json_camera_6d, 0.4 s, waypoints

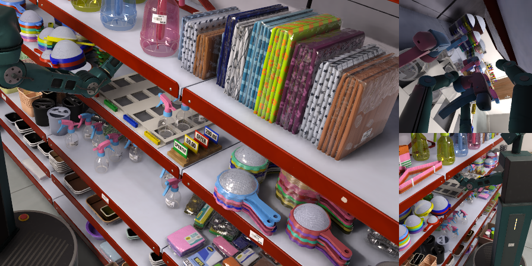R -82 -223 1782, 68 64 -37, -45 -4 -89, 66, tips 0 -24 153, 63 37 152, -23 13 154. Base. Camera 1315, 12 -82 -56
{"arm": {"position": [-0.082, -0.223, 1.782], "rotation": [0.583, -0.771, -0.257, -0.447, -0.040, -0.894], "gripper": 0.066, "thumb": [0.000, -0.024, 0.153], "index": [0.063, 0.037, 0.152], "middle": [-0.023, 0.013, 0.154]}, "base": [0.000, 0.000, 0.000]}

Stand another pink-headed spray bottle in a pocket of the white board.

{"arm": {"position": [-0.086, -0.215, 1.790], "rotation": [0.582, -0.771, -0.258, -0.448, -0.040, -0.893], "gripper": 0.052, "thumb": [0.000, -0.019, 0.151], "index": [0.064, 0.036, 0.152], "middle": [-0.016, 0.009, 0.152]}, "base": [0.000, 0.000, 0.000]}
